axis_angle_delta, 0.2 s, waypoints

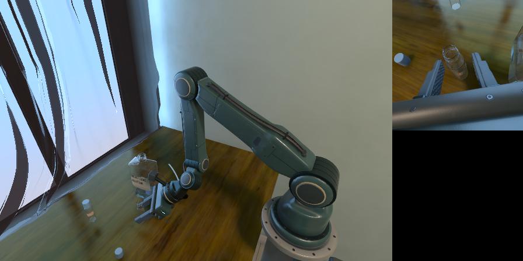R 453 105 789, 66 43 -61, 54 -84 0, 46. Camera 64 421 1390, 42 -75 -51, -87 -48 0

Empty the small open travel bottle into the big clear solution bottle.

position: -1.7 -1.2 2.1; rotation: -0.66 -0.34 0.68 0.1; gripper: 6.6
